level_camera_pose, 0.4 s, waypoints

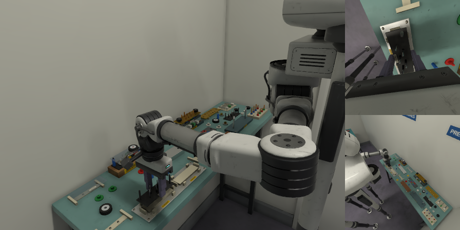R -76 495 593, 0 100 0, -78 0 63, 45. Base. Camera 1347, -2 39 92, 100 5 0
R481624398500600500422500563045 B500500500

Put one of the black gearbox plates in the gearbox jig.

R482627398499600501422499563035
